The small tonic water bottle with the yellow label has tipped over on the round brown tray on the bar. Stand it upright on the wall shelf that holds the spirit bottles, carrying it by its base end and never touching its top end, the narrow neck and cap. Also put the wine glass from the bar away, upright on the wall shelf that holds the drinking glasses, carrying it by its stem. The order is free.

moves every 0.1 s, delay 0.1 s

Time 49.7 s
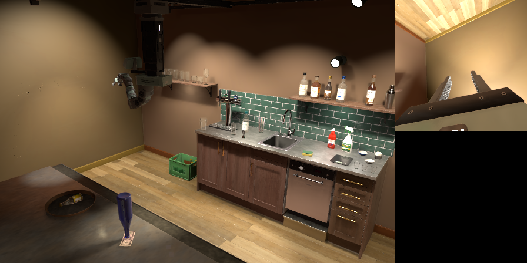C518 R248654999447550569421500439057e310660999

B494574583
B494574583
B495573582
B495572580
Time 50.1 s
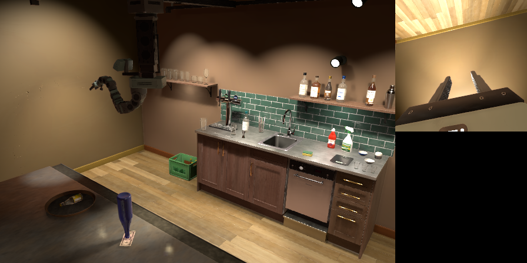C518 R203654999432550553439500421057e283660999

B495570578
B495569577
B495567575
B496565572
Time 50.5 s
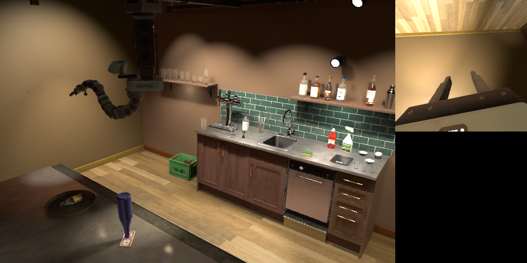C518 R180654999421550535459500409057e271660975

B496562569
B496559567
B496556563
B497553559
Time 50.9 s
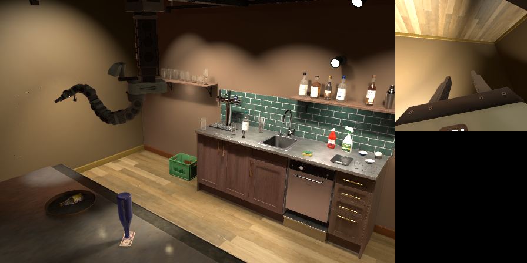C518 R175654939415550518480500402057e272660922

B498550556
B498546552
B498542547
B499539543
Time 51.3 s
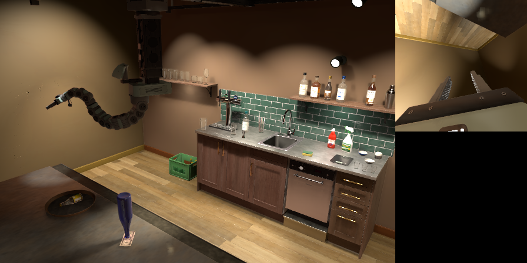C518 R183654881413550503497500400057e281660881

B499535538
B499530533
B499525528
B500521524
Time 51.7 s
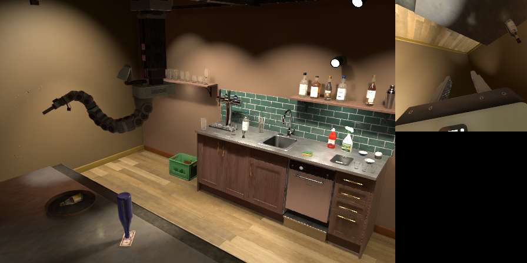C518 R194654842414550492509500400057e292660854

B500516519
B500512513
B500507508
hold
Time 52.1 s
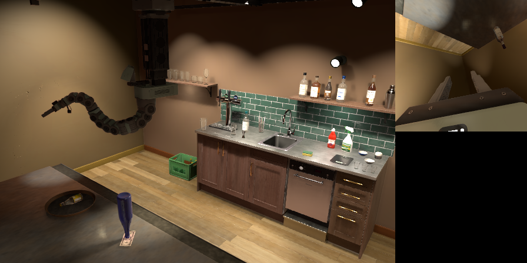C518 R201654823414550487515500401057e298660841

hold
hold
hold
R500501499500500500535
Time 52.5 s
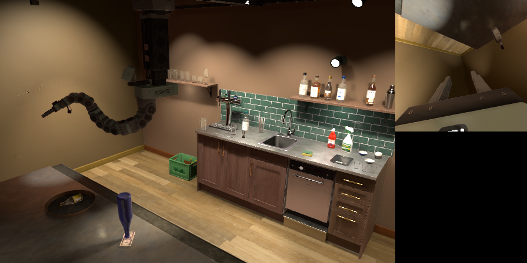C518 R202654821414550487515500401057e298660840

R502507496501499498500
R505516491502498497500
R508527484503497495500
R511537478504496492500
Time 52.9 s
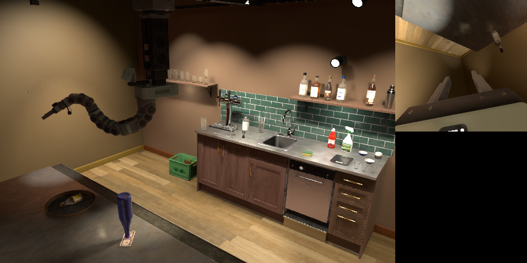C518 R204660818417554486518502402069e299663839

R514544473505495490500
R516548471505494490500
R517548471505494490500
R517546471505494490500
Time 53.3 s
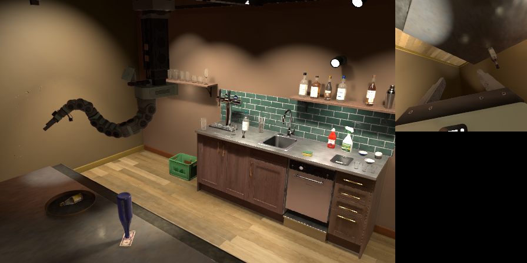C518 R209677807425564484525505403092e299668835

R518546470505493490500
R520548470505493490500e507513482
R521547471505494490500e512511482
R522546472505494490500e511511481
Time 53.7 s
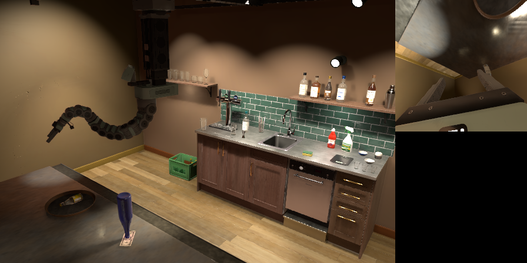C518 R217697795436575482535508407092e301675828

R522544473505494491500e508514481
R523544473505494491500
R525545473505494491500e508516481
R526546474504494491500e511513481
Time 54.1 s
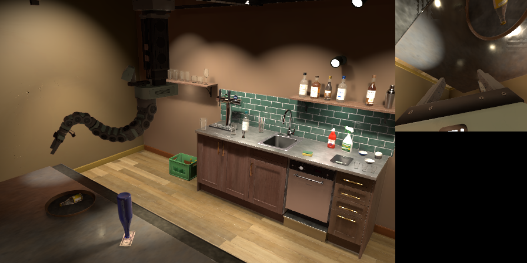C518 R226716783448584483544509411092e304681820

R527545475504494491500e509514481
R528543475504494491500
R529542476505494491500e510515480
R531543476505494491500e513512477
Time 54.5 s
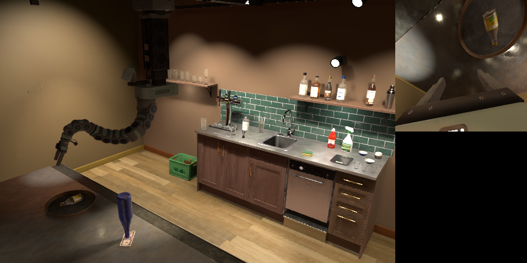C518 R237735772461591484553508416092e308688812

R532541477504494491500e511513480
R533541478504494491500e510516482
R534542479504493492500e509518481
R535541479505493492500
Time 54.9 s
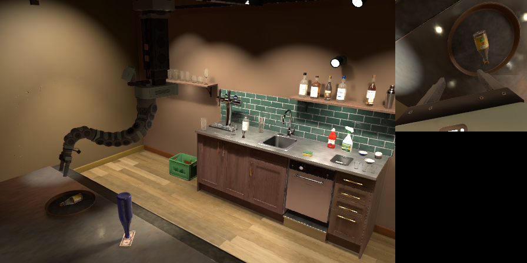C518 R251752763475596487561506421092e312694803

R536540480504494492500
R536538480504494492500
R534536483504495492500
R531531483503495493500
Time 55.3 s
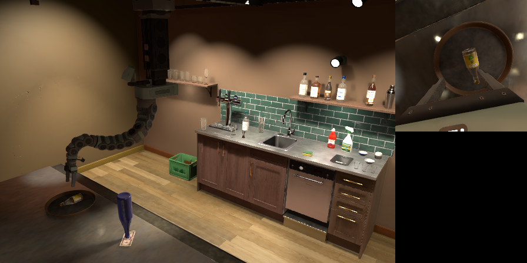C518 R266769754487599492569503428092e317701795

R522523489502496495500
R515516493501497497500
R507507496
hold
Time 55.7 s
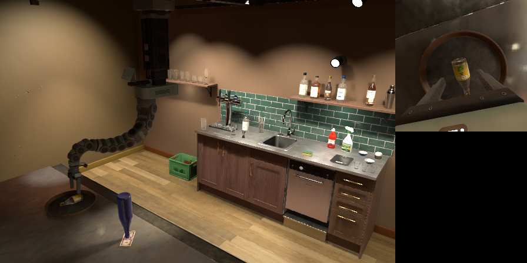C518 R274778750494600494572500431092e321705790

hold
hold
hold
R499508499
R498517499500499500487
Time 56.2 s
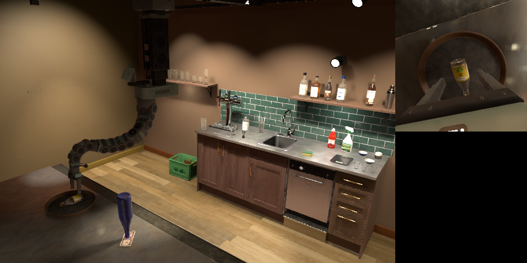C518 R275779749494600494573500431092e321706789

R498528499
R498534500
R498531500
R498525499
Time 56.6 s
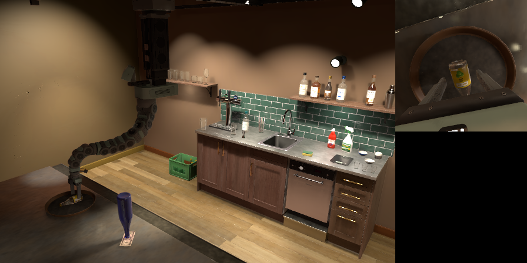C518 R274791749495600494573500432081e321708786

R497519499
R498515499
R500509499
R501504500
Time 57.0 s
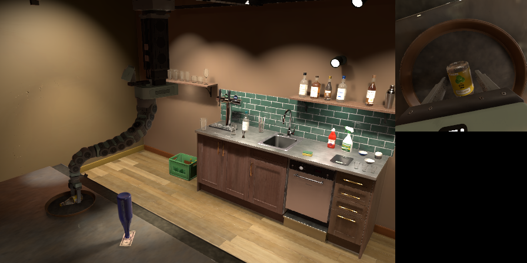C518 R273798749494600494573500432079e321710784

hold
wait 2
R500500500500499500460
R500500500500499500460
R500500500500500500460
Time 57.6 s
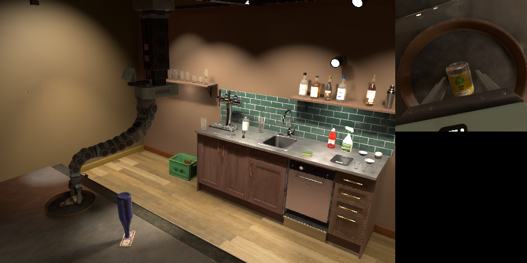C518 R273799749494600494573500432079e321710784

hold
hold
R500500500500500500460
R500500500500500500460
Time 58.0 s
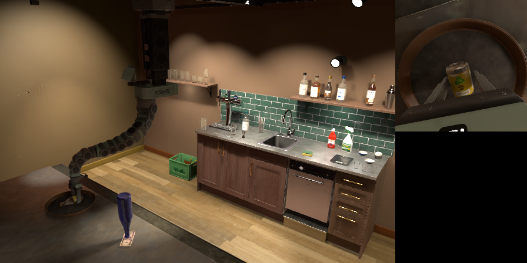C518 R273799748494600494574500432064e321710784

R500500500500500500460
R500500500500500500490
R500500500500500500490
R500500500500500500490
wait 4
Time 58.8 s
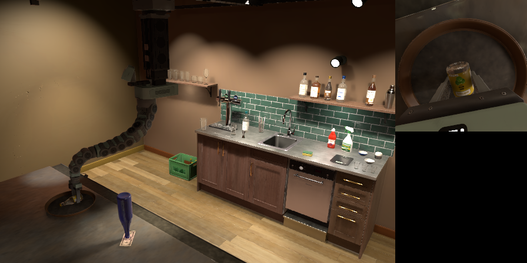C518 R273799748494600494573500432053e321710784

hold
R500492500
R500483500
R500470496499500501500
R501459490497499502500
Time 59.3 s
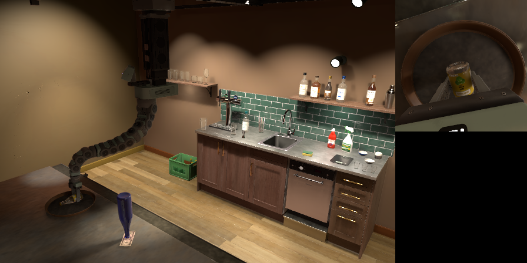C518 R273796749494600494573500432053e321710785

R501453482496499503500
R501453475495498503500
R502451468493498504500
R503452468492498505500
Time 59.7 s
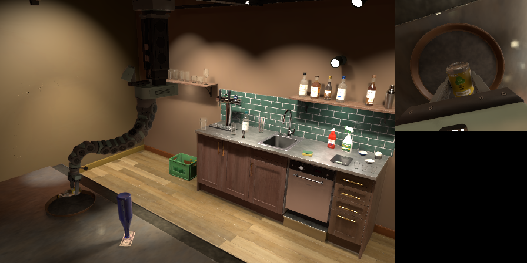C518 R274778742490599489575500433053e322707787

R504453470492498506500
R504451470491497506500
R505451471491497506500
R507451471491498506500e505481497
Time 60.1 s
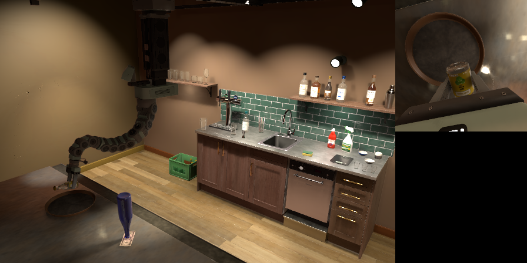C518 R276758730482596477577499436053e323701786

R509452472492498506500e506482496
R509450473491498506500
R509450475491497506500
R509450475491497506500
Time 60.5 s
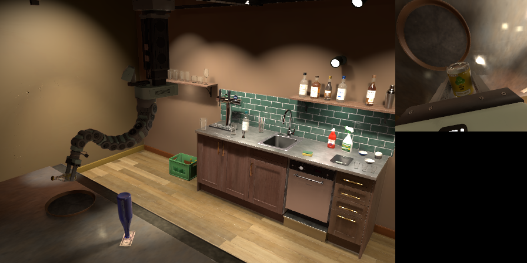C518 R279738718475590465579498439053e325694785

R511450475490498507500
R512450476490498507500
R512450477490498507500e508480498
R512448477490497507500
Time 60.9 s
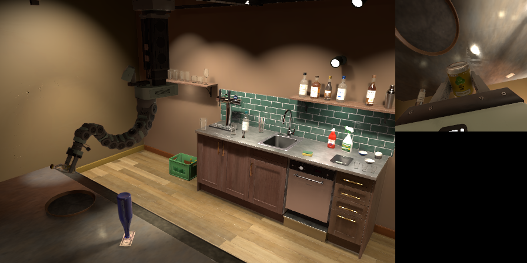C518 R284717708468582453581498441053e327688783

R514448479490498507500
R515448481490498507500
R516449482490498507500
R515449483490497507500
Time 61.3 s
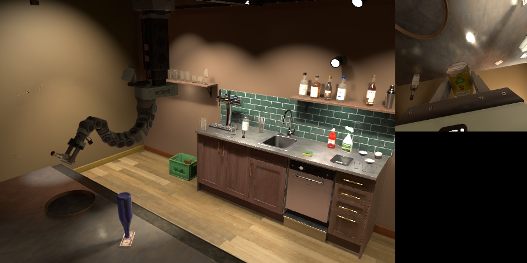C518 R289696699462571441583498444053e331680781

R516449483490497507500
R517450483490498506500
R517453485491498506500
R515457487491498506500
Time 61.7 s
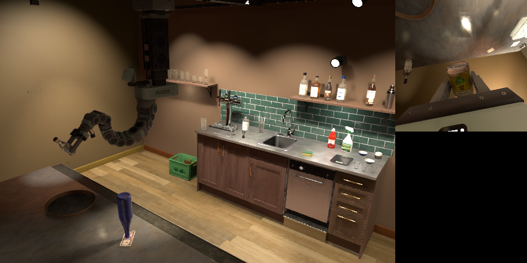C518 R296675692458558430585499447053e334674777

R511467491493499505500
R507478494495499503500
R504488497
hold
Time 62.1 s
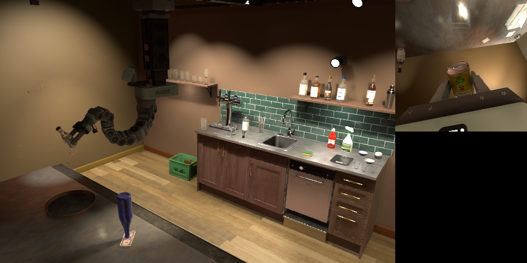C518 R301661688455548424586500449053e338670775

hold
hold
B499501502
B494503507
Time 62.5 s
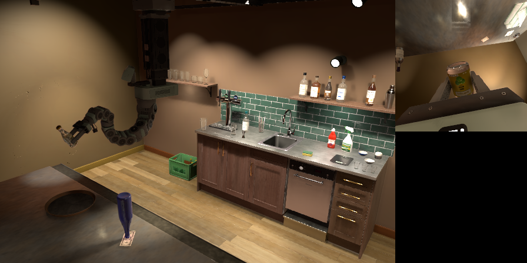C518 R301660688456547424586500450053e338670775

R500499499 B488507516
B481511525
B475515533
B469519540
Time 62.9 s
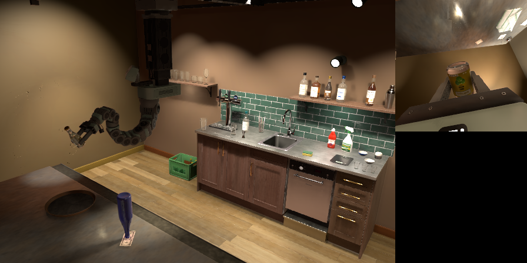C518 R319660683460548422589500455053e347670772

B463521547
B458524554
B453526560
B449528566
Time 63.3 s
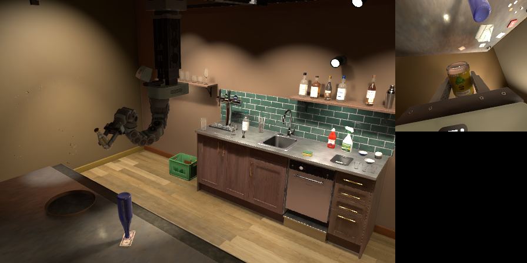C518 R367660674472548417595500468053e379669767

B445530570
B442531574
R500499501499500500500 B440532577
R500499501 B438533579
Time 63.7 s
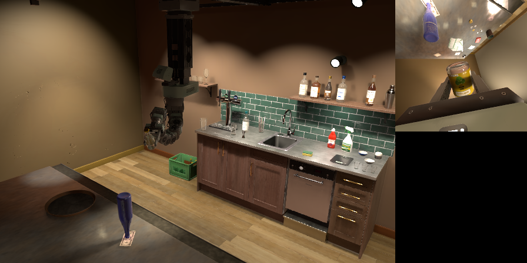C518 R437660675491548412599500490053e428669768

B437533580
B437533580
B438533580
B439533578
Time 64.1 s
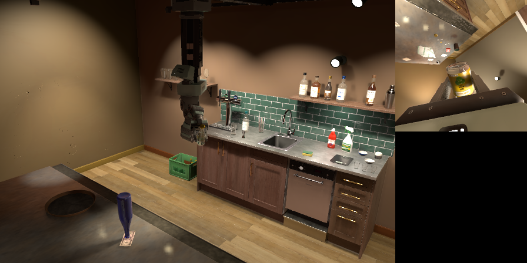C518 R514660694512547413599500514053e482670782

B441532575
B443530572
B446529568
B451527564
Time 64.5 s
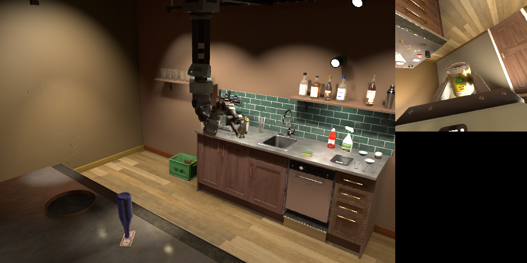C518 R579660728532547418593500536053e529670807

B456525558
B461522551
B466520544
B471517537
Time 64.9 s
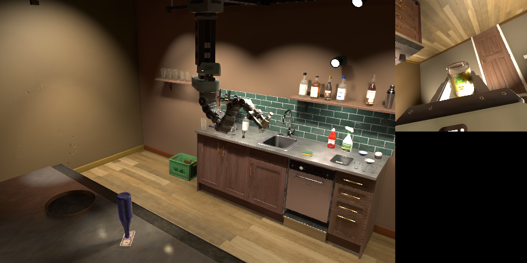C518 R621660762545547424586500551053e560670833

B477513529
B484509521
B491506513
B497503506
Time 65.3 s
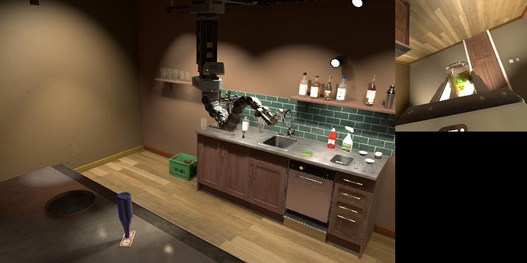C518 R639660781551547428582500558053e574670849

B503500504
B510500509
B516500516
B521501523
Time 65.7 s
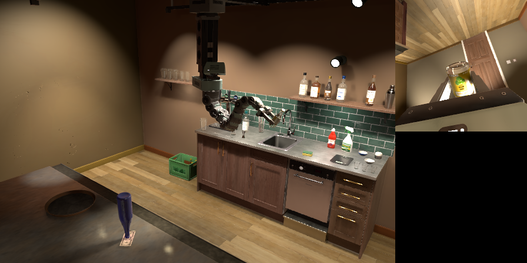C518 R646660782554547430580500561053e580670848

B526502529
B532502536
B538502542
B543503547
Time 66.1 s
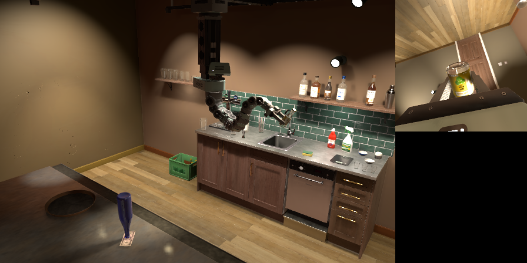C518 R666660783559547435574500567053e591670844

B548504551
B552504556
B556504561
B560505566
